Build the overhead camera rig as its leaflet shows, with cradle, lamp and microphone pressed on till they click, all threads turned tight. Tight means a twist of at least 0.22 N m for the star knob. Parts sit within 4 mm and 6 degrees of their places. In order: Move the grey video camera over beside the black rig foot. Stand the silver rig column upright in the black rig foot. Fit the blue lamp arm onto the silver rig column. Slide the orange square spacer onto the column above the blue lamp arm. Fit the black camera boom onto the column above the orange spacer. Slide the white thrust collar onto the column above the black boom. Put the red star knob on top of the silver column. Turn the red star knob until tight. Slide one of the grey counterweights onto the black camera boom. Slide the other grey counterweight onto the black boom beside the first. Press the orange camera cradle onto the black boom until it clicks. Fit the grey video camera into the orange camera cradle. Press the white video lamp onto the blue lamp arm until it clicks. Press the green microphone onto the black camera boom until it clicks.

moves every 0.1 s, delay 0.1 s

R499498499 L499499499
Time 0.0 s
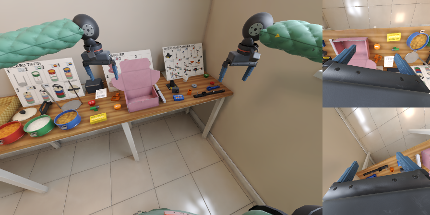C544 R589576379500600500400500493110e683539296 L430578385500600500400500493110e332541307

R499497499 L499498499
R499494499e497496505 L499494499e502497504
R499489499e497490505 L499489498e502491504
R499484498e497486505 L499485498e502488504
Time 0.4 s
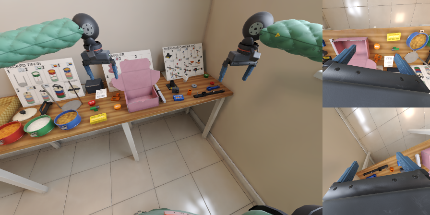C544 R589575379500600500400500493110e683540296 L430577385500600500400500493110e332541307

R499480498e497483506 L499481498e503486504
R499476499e497482506 L499477499e503484505
R499475499e497481506 L500476499e503482505
R500478499e497481506 L500479499e503482505
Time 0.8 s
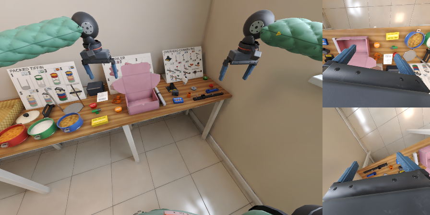C544 R589574379500600500400500493110e683540296 L430576385500600500400500493110e332542307

R500479499e497480506 L499479499e503482504
R499478499e497480506 L499478499e503482504
R499481498e497483506 L499482498e503484504
R499481498e497483506 L499481499e503484504
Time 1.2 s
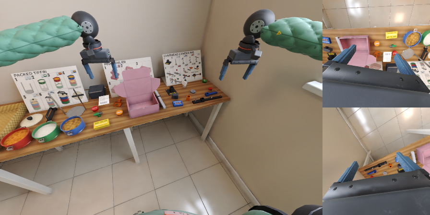C544 R589574379500600500400500493110e683540296 L430575385500600500400500493110e332541307

R499481499e497482506 L499481499e503484504
R499481499e497483506 L499482499e503486505
R499480499e497482506 L499481498e503484505
R499479498e497480506 L499480499e503482504
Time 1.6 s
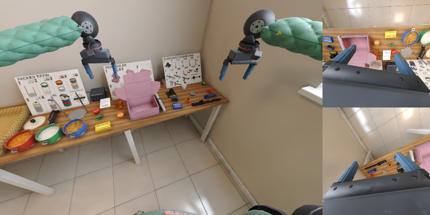C544 R589574379500600500400500493110e683540296 L430576385500600500400500493110e332541307

R499480498e497481506 L499480499e503483504
R499480498e497483507 L499480498e503484504
R499478499e497480507 L499478498e503482504
R499478499e497478506 L499479499e503481504
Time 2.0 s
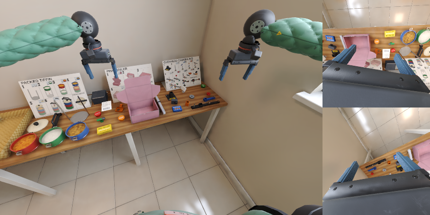C544 R589574378500600500400500493110e683540296 L430576385500600500400500493110e332542307

R499479499e497481506 L499480499e503483505
R499478499e497481507 L499479498e503483505
R499476499e497478507 L499477499e503480505
R499477498e497477506 L499477499e503479504
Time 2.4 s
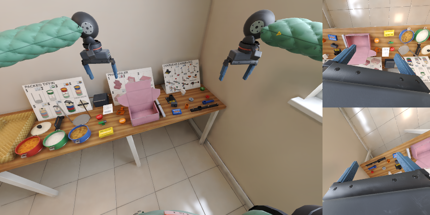C544 R589574379500600500400500493110e683541296 L430576385500600500400500493110e332542307

R499479498e497479506 L499479498e503481504
R499479498e497481507 L499479498e503483505
R499476499e497479507 L499477499e503481505
R499476499e497478507 L500477499e503479505
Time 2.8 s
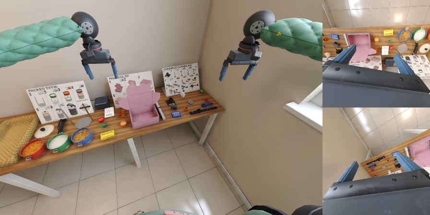C544 R589574378500600500400500493110e683540296 L430576385500600500400500493110e331542307

R499478498e497478507 L499478498e503480505
R499479498e497478506 L499479498e503480504
R499484498e497481506 L499484498e503484504
R498488499e497487507 L499488499e503490505
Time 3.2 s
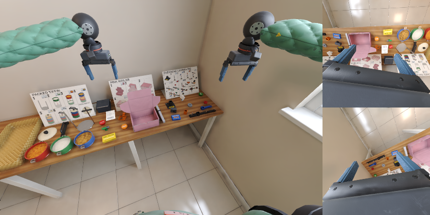C544 R589575378500600500400500493110e683540295 L430577384500600500400500493110e331542307

R498492499 L499494499e503497505
R499497499 Le504499505
hold
hold
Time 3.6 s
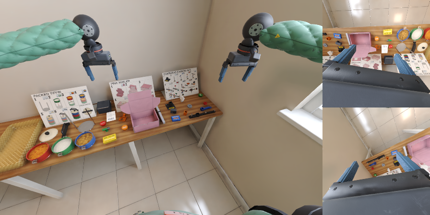C544 R589576378500600500400500493110e683539296 L430577385500600500400500493110e331541307

hold
hold
hold
hold
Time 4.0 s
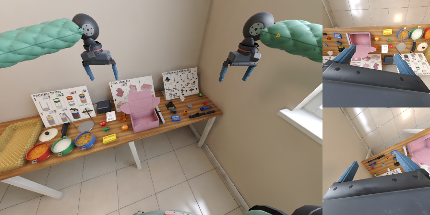C544 R589576378500600500400500493110e683540295 L430577384500600500400500493110e331540307

hold
hold
hold
R498496497
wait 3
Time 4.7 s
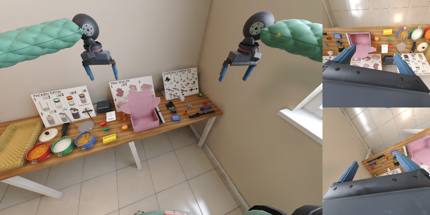C544 R589575378500600500400500493110e683539295 L430577385500600500400500493110e331540307

hold
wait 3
B503500502
B506501504
B508501506
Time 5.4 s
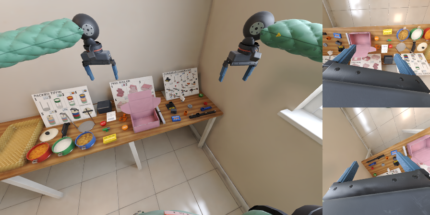C543 R589575378500600500400500493110e683540295 L430577385500600500400500493110e331540307

B511501508
B515502510
B518502512
B520502514
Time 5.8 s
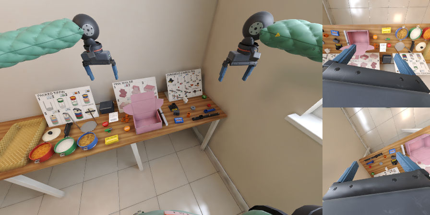C544 R588575379500600500400500493110e683539295 L430577385500600500400500493110e332541307

B522503515
B524503516
B526503518
B528504520
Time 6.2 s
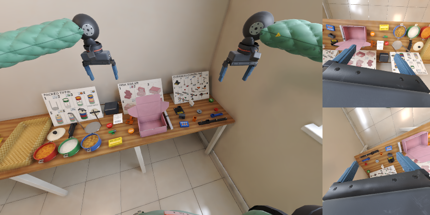C544 R589575378500600500400500493110e684539293 L430577385500600500400500493110e332540307

B530504521
B532504522
B532504522
B534505524
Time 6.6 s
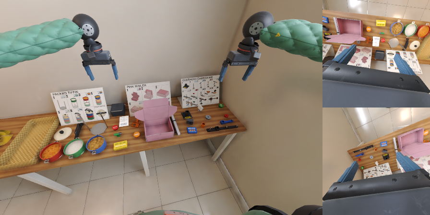C544 R588575378500600500400500493110e684539292 L430577385500600500400500493110e332540307

B534505524
B535504524
B534504523
B534505524
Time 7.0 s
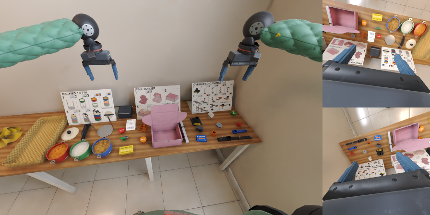C544 R589575378500600500400500493110e684539292 L430577385500600500400500493110e333540306

L499498498 B534505524
B533504523
R498498498 B533504522
B532504522
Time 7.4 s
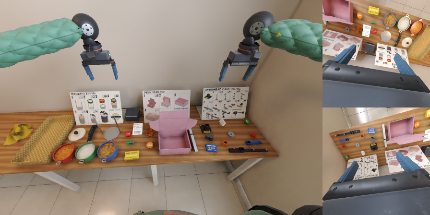C544 R589575378500600500400500493110e684539292 L430577384500600500400500493110e332540306

B530504521
B527504519
B526503518
B524503517
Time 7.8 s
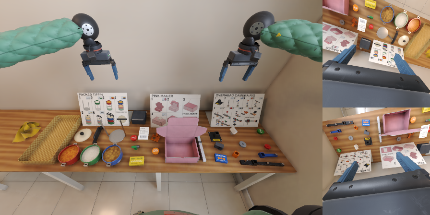C544 R589575378500600500400500493110e684539292 L430577384500600500400500493110e332540306

B522503516
B520502513
B517502511
B514502510
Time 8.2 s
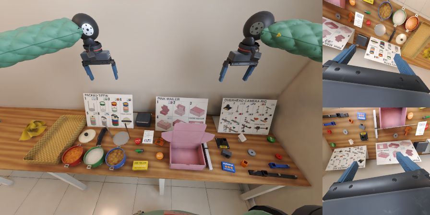C544 R589575378500600500400500493110e684539293 L430577384500600500400500493110e332540306

B511501508
B508501505
B505501504
hold
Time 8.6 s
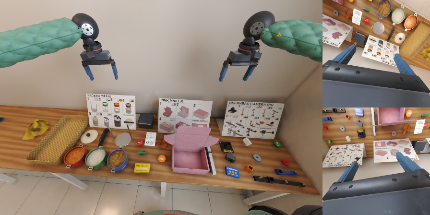C544 R589575377500600500400500493110e683539294 L430577384500600500400500493110e332540306

hold
hold
hold
hold
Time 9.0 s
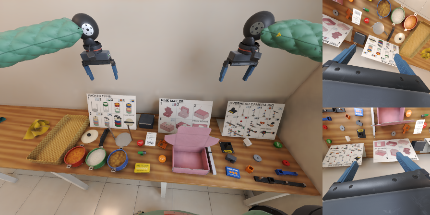C544 R589575378500600500400500493110e683539295 L430577384500600500400500493110e331540307

hold
hold
hold
hold
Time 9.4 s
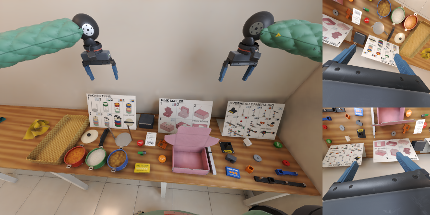C544 R589575378500600500400500493110e683539295 L430577385500600500400500493110e331540307

hold
hold
hold
hold
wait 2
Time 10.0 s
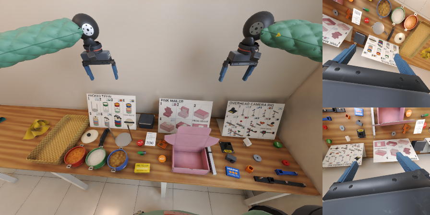C544 R589575378500600500400500493110e683539295 L430577385500600500400500493110e331540307

hold
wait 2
R500501498
R501505497500501500500
R504513494499502500500
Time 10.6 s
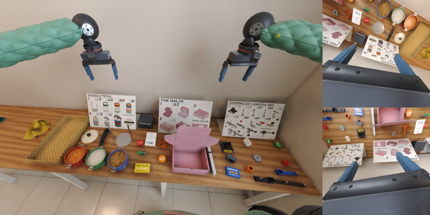C544 R589576378500600500400500493110e683540295 L430577385500600500400500493110e331540307

R507522492498502500500
R510534489498503500500
R514543486498505500500
R517551484497506500500
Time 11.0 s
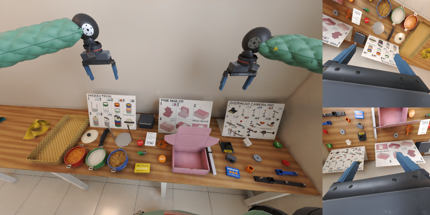C544 R593588374500600497400500498110e685544291 L430577385500600500400500493110e332540307

R519557483496506500500e507514485
R519557483497506500500e505512487
R518556483497506500466e505513488
R518558482496506500500e504512490
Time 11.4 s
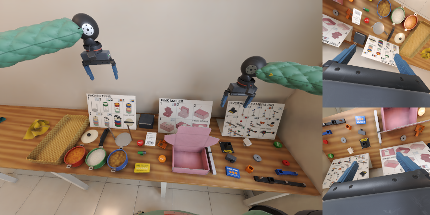C544 R601613368499600492400500507110e689550282 L430577385500600500400500493110e331540307

R519559482496506500500
R518556483497506500500
R518558482497507501500
R519558482497507501500
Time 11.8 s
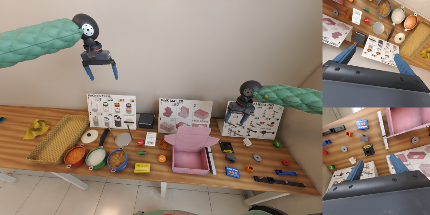C544 R610640360498599486401500517076e691555275 L430577385500600500400500493110e331540307

R519557483497506500500
R518557483497506500500
R518559482497506501500e497509508
R518557482497506501500
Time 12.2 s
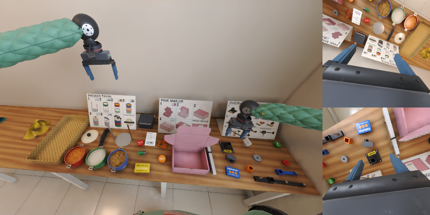C544 R618666353495598481403500526076e692560272 L430577385500600500400500493110e331540307

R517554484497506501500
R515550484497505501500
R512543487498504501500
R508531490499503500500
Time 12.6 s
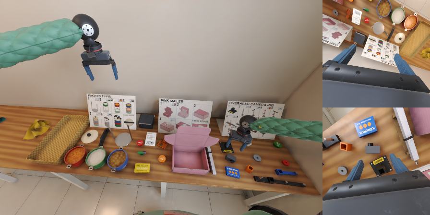C544 R625690347491597476406500534076e691564274 L430577385500600500400500493110e331541307

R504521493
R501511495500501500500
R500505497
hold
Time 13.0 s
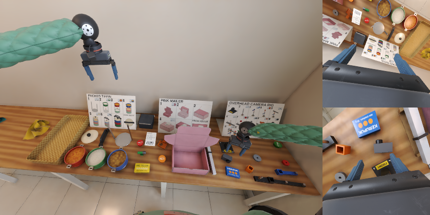C544 R627699344490596476407500536076e690567276 L430577385500600500400500493110e331541307

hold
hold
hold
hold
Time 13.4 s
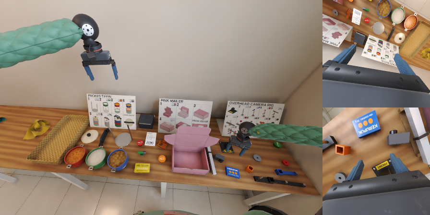C544 R627699344490597476407500536076e690567276 L430577385500600500400500493110e331541307

hold
R496498500499501500500
R493497502497501501500
R488497504494503503500e492505522
R482496506490505505500e489506529
R477496508488505505500
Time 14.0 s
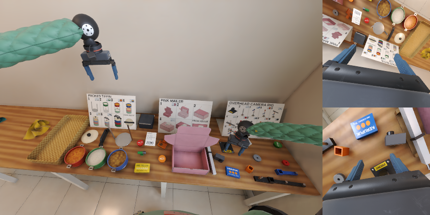C544 R624699345488595471408500539076e689568280 L430577385500600500400500493110e331541307

R476498507488505505500
R480500505490505505500
R484500503492504504500
R490500500496502502500
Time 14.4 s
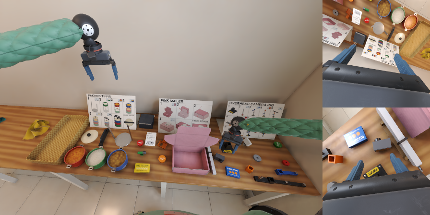C544 R615699348478587457411500546076e685572290 L430577385500600500400500493110e331540306

R495499499499501501500
R498499498 L499499498
hold
hold
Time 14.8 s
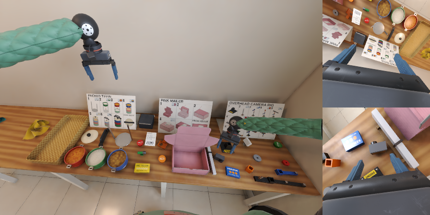C544 R613699349475585454412500548076e683573292 L430577384500600500400500493110e331540306

hold
hold
hold
hold
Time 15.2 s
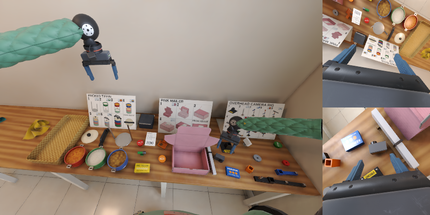C544 R613699349475585454412500548076e683573292 L430577385500600500400500493110e331540307

hold
R499499498
R497500498
R494503497499499500500
R491507495
R490512492
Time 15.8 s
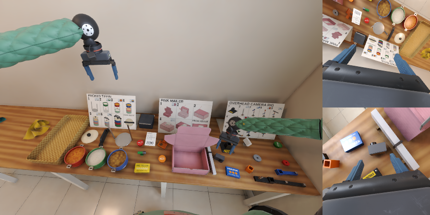C544 R611701348475585453412500547076e683574293 L430577385500600500400500493110e331540307

R490514490
R492515489
R494514490e493507511
R496510492
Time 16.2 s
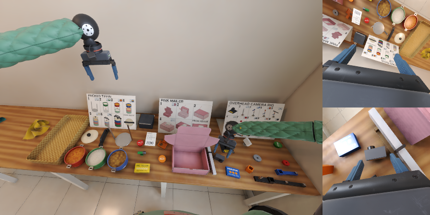C544 R608708344475585453412500547076e681577295 L430577385500600500400500493110e331540307

R497506495
R498504496
R498501498
hold
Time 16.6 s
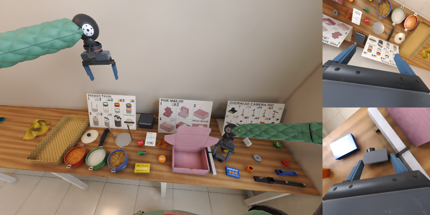C544 R607711342475585453412500547076e680578297 L430577385500600500400500493110e331540307

R499498499500500500460
R499498499500500500460
R500498499500500500460
R500498499500500500490
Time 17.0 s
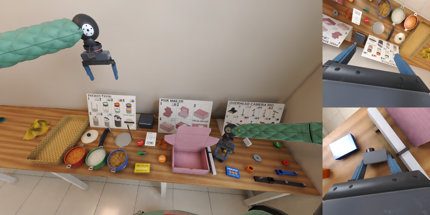C544 R607711342475584453412500547057e680578297 L430577385500600500400500493110e331540307

R499498499500500500490
R499498499500500500490
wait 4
R499497499
R500495499
R501492500500501499500
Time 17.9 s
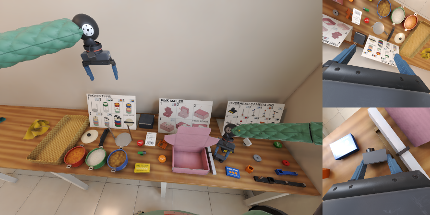C544 R607711342475584453412500547057e680578296 L430577385500600500400500493110e331540307

R503488500500504499500
R508484499500509500500
R515480499500514500500
R523478499500521500500
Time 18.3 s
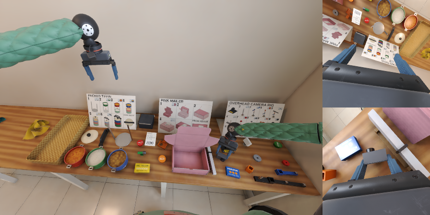C544 R610706342471585455417501555057e683576292 L430577384500600500400500493110e331540306

R529478500500528500500
R535482500500533501500
R538486501500535501500
R541493502501537500500
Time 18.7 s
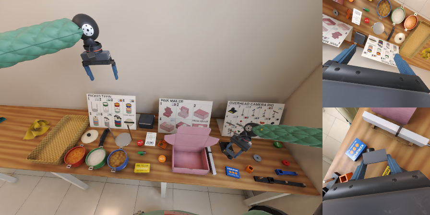C544 R623698343455584472448501585057e690569276 L430577385500600500400500493110e331540307

R540500503500536499500
R540507503500535500500
R536513502501532500500
R531515501501527499500
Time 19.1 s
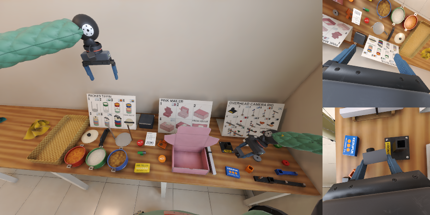C544 R641700345446584499499501600057e694563261 L430577385500600500400500493110e331541307

R523514501500520500500
R516512500500513500500
R510510499501508499500
R503505499
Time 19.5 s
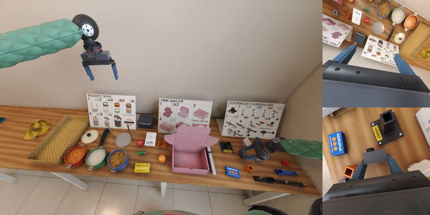C544 R650706346448585513526501597057e695563257 L429577385500600500400500493110e331541307

R500502499500501500500
hold
hold
hold
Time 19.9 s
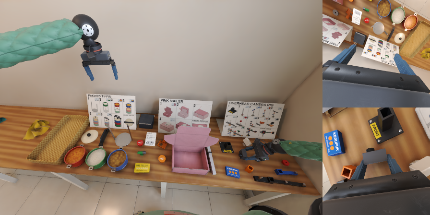C544 R651708346449585514527500596057e695564258 L429577385500600500400500493110e331541307

hold
hold
R499498500
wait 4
R499499499
R499501499
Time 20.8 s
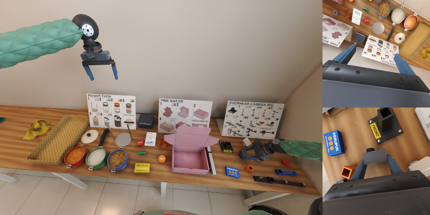C544 R651708346449585514527500596057e695564258 L429577385500600500400500493110e331541307

R500502499
R500503499
R499503499
R498502499
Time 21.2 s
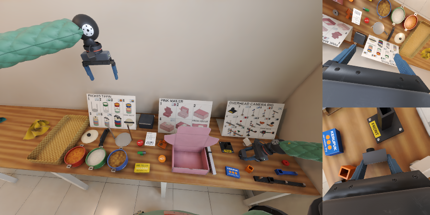C544 R651710346449585514527500596057e694565259 L429577385500600500400500493110e331541307

hold
hold
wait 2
R499499499500500500517
hold
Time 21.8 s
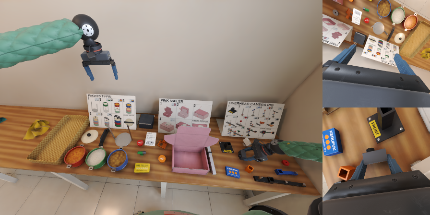C544 R651711346449585514527500596057e694565260 L429577385500600500400500493110e331541307

hold
hold
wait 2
R500497499
R502495499
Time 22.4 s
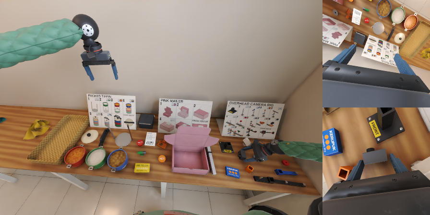C544 R651711346449585514527501596074e694565260 L430577385500600500400500493110e331541307

R504490498
R507484496
R510480496
R511479496
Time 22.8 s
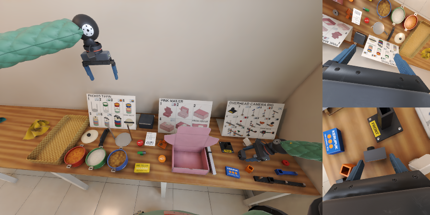C544 R653707345449585514527500596074e695563257 L430577385500600500400500493110e331541307

R509482496
R506488498
R502494499
hold
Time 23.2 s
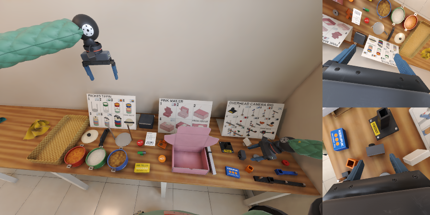C543 R657701344449585514528500596074e696560252 L429577385500600500400500493110e331541307

hold
R499498499
hold
hold
